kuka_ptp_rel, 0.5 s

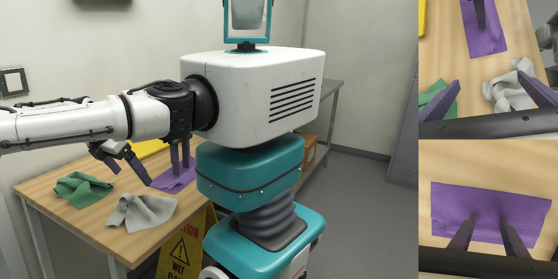R joints 80 19 -96 105 79 -84 70, 381 -29 25, 0 0 -100, 28 -96 0, 50. L joints 97 78 -108 133 98 -57 -28, 335 191 99, 7 -46 -89, -98 -21 3, 125. Torso joints 398. Base. Camera -396 549 536, 68 -63 -38, -68 -73 -1

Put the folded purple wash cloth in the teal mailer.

R: PTP_REL {A1 -0.32, A2 -0.08, A3 -0.23, A4 -0.25, A5 -0.36, A6 0.28, A7 -0.09}
L: PTP_REL {A1 -1.64, A2 3.28, A3 -0.57, A4 0.49, A5 0.35, A6 4.09, A7 -4.21}
